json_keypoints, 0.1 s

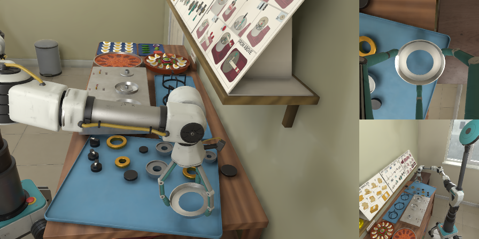R 324 -803 62, 11 -8 -99, -90 -44 -6, 111, tips 0 -60 199, 54 32 200, -54 32 200. Base. Camera -122 -1160 665, 61 59 -53, 72 -69 8
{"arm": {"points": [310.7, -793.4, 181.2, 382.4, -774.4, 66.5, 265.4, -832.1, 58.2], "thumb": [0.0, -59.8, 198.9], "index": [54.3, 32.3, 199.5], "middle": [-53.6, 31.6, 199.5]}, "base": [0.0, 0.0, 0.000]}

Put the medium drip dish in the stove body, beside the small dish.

{"arm": {"points": [314.3, -784.9, 210.4, 379.5, -769.2, 95.2, 275.4, -820.4, 87.9], "thumb": [0.0, -42.5, 198.1], "index": [31.3, 17.7, 198.5], "middle": [-30.6, 19.6, 198.5]}, "base": [0.0, -0.2, 0.000]}
